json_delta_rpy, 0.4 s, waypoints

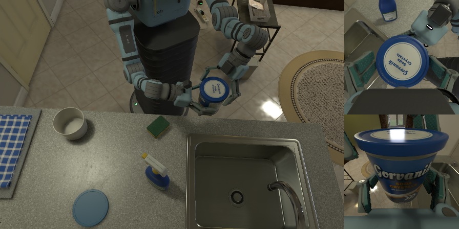R 545 -55 231, 48 84 -26, 87 -50 0, 95. L 546 -59 294, 8 -51 -85, -99 -17 0, 120. Camera 856 -443 998, -38 26 -89, 48 87 5

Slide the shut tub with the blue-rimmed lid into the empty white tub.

{"right": {"position": {"x": -1.5, "y": -0.9, "z": 0.6}, "rotation": {"roll": 0.2, "pitch": 0.0, "yaw": -0.1}, "grip": 0.73}, "left": {"position": {"x": -0.8, "y": 0.3, "z": 1.2}, "rotation": {"roll": 0.3, "pitch": 0.2, "yaw": 0.6}, "grip": 0.84}}
